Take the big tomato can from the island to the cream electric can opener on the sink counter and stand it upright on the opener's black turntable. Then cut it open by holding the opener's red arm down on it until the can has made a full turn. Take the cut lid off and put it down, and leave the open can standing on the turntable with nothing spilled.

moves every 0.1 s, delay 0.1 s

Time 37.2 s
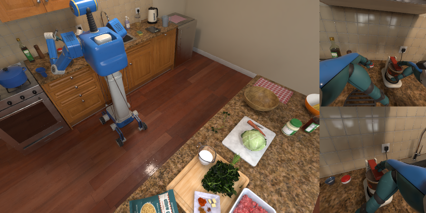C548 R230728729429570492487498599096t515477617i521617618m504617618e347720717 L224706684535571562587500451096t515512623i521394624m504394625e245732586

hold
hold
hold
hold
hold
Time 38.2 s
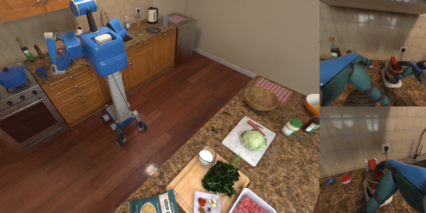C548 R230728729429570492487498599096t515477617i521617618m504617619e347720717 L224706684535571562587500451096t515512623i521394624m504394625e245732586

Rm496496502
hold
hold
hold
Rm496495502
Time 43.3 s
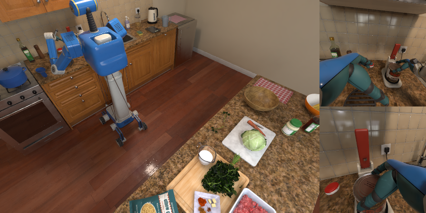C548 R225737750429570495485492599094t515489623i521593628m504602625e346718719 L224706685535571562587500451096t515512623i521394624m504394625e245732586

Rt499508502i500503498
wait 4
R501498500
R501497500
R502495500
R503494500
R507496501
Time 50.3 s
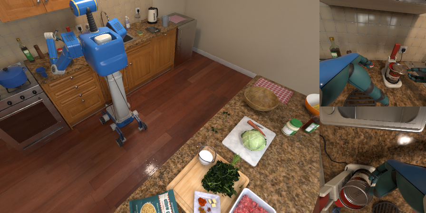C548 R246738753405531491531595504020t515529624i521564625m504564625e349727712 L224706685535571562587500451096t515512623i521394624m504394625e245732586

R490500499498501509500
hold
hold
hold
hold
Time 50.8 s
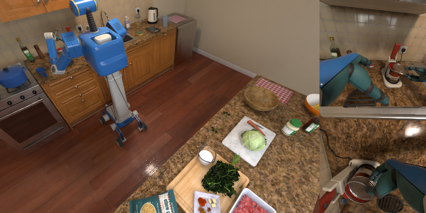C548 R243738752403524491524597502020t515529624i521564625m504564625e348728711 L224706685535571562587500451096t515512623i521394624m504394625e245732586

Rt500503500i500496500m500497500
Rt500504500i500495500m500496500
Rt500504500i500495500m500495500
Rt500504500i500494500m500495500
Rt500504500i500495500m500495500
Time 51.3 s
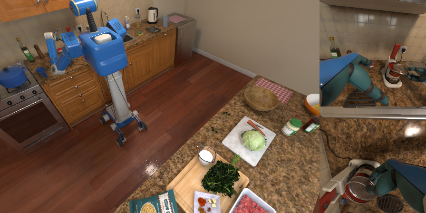C548 R243738752403524491524597502010t515533624i521559626m504559625e348728711 L224706685535571562587500451096t515512623i521394624m504394625e245732586

Ri500494500m500495500
Rt500504500i500494500m500495500
Rt500504500i500495500m500495500
Rt500502500i500496499m500499500
Rt501514494i499489495m500496497
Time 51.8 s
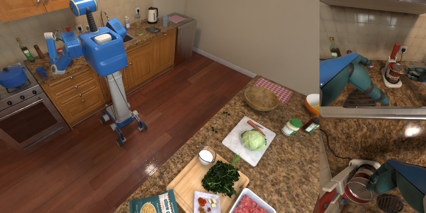C548 R243738752403524491524597502002t515536625i521553626m504553626e348728711 L224706685535571562587500451096t515512623i521394624m504394625e245732586

Rt503526488i498483491m500493495
Rt504531484i498480489m500491494
Rt504529486m501491496
Rt503529486m501491495
Ri497479489
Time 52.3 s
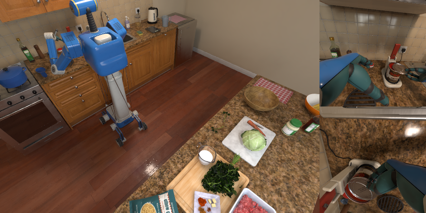C548 R243738752403524491524597502000t515539623i521552625m504553625e348728711 L224706685535571562587500451096t515512623i521394624m504394625e245732586

Ri498479490
hold
hold
hold
R503496500
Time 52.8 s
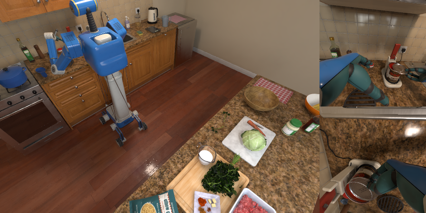C548 R243738752403524491524597502000t515539623i520552626m504553624e348728711 L224706685535571562587500451096t515512623i521394624m504394625e245732586

R505492500
R508486500
R511480500
R509484500
R505492500
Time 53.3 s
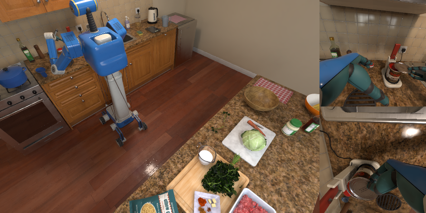C548 R247732753403524491524597502000t515539623i520552626m504553624e350728712 L224706685535571562587500451096t515512623i521394624m504394625e245732586

hold
hold
hold
hold
R506498493
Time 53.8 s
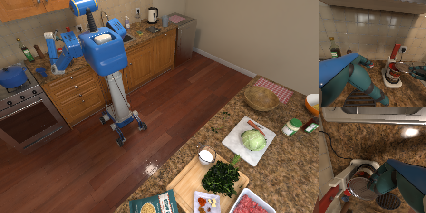C548 R247732753403524491524597502000t515539623i520552626m504553624e350728712 L224706685535571562587500451096t515512623i521394624m504394625e245732586

R512498485e510510496
R520498474e517517491
R527497465
R530496460
R530499460500499500500
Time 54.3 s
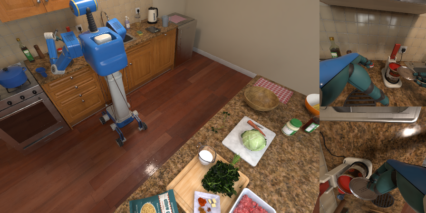C548 R257731739403524492524597502000t515539623i520552625m504553624e358737706 L224706685535571562587500451096t515512623i521394624m504394625e245732586

R527509463500499497500
R522521468500499495500
R514534480500499492500e515511489
R506542492501500490500e509505496
R502546499501500488500e504502498
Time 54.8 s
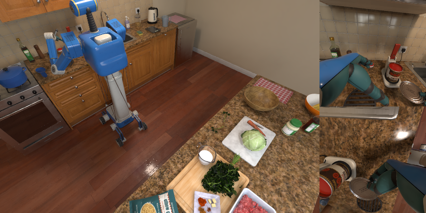C548 R266745725406534492534594503000t515539623i520552625m504553624e367744698 L224706684535571562587500451096t515512623i521394624m504394625e245732586

R500546500501500489500e500501498
R500540500501500490500e499500499
R501532499501500492500
R501522500501500494500
R502517499500500496500t505529486i499478489m501492496
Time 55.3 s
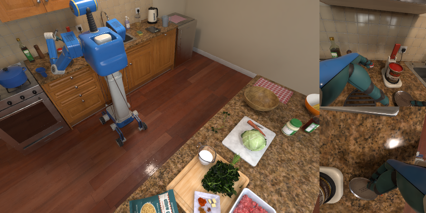C548 R266765726413549492549587505000t515539623i520552625m504553624e367745697 L224706685535571562587500451096t515512623i521394624m504394625e245732586

R501508500500500498500
R501502500500500499500
hold
hold
R501499499500500498500t502515494i499489495m500496498
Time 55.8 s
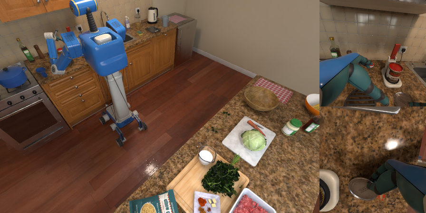C548 R266767726415551492551586505000t515539623i521552625m504553624e367745697 L224706685535571562587500451096t515512623i521394624m504394625e245732586

R501499499501500496500t499500500i500499500m500499500
R501499500501500493500t500498500i500502500m500502500
R500500500501500491500t500496500i500504500m500504500
R500500500501500490500t500490500i500513500m500510500
R502499500501500489500t501488500i500517500m500512500
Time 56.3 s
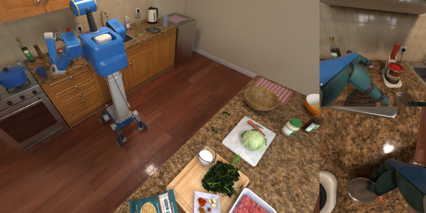C548 R266768726423563493563577506014t515531624i521560626m504560625e362742699 L224706685535571562587500451096t515512623i521394624m504394625e245732586

R506498500501500491500t501493500i500510499m500508500
R510498500500500493500m500505500
R514498501500500494500t500501501i500499500m500504502
R515496502501500494500m500504501
R515491502503498496500m500503501
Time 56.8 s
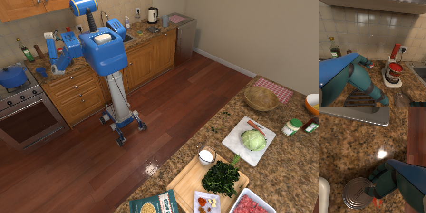C548 R271768726431572494572569507025t515527625i521567625m504567625e360740702 L224706685535571562587500451096t515512623i521394624m504394625e245732586

R514484501505496499500i500499500m500501500
R511475500507493503500m500499500e512498510
R508469500509491506500
R507465500510489508500
R507465500511489509500
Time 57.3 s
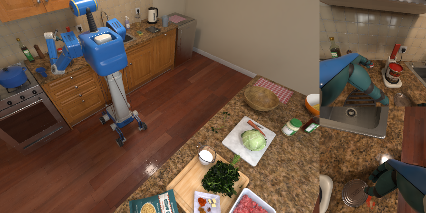C548 R276753726427568494564572528024t515527625i521566626m504567625e366740706 L224706685535571562587500451096t515512623i521394624m504394625e245732586

R506464501511489509500
R506467501510490508500
R504478500506494505500
hold
R501498500
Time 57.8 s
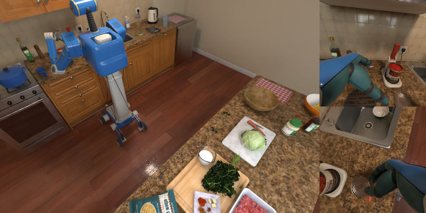C548 R277742726421561493553573543024t515527625i521566626m504567625e370739709 L224706685535571562587500451096t515512623i521394624m504394625e245732586

hold
hold
hold
hold
hold
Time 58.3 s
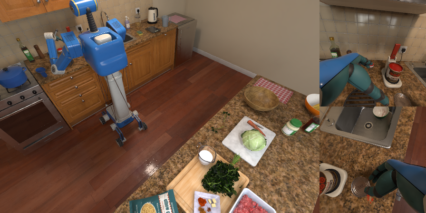C548 R277743727421561493553573543024t515527625i521566626m504567625e370739709 L224706685535571562587500451096t515512623i521394624m504394625e245732586

hold
hold
R501499500
hold
R501499499
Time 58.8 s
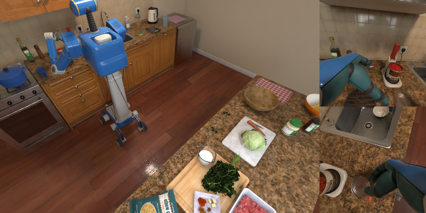C548 R277743727421561493553573543024t515527625i521566626m504567625e370739709 L224706685535571562587500451096t515512623i521394624m504394625e245732586

hold
hold
hold
hold
hold
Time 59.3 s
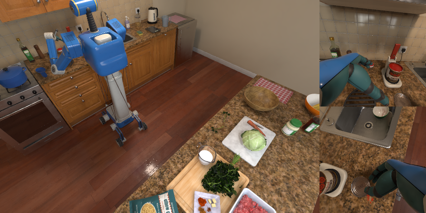C548 R277743726421561493553573543024t515527625i521566626m504567625e370739709 L224706685535571562587500451096t515512623i521394624m504394625e245732586

hold
hold
hold
hold
hold
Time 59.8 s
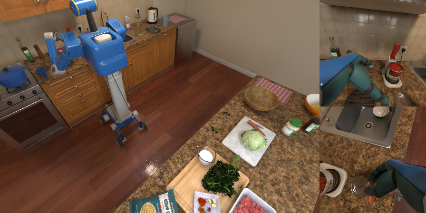C548 R277743726421561493553573543024t515527625i521566626m504567625e370739709 L224706685535571562587500451096t515512623i521394624m504394625e245732586

done
